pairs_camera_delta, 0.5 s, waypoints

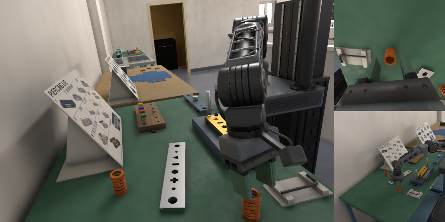R 165 137 406, 19 96 20, -89 26 -38, 49. Base. Camera 371, -11 -93 -34

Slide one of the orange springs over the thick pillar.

position x=+3 y=+20 z=+8 rotation rx=-0.7 ry=-0.1 rz=+0.6 | base forward=+0 left=+0 turn_left=+0.0
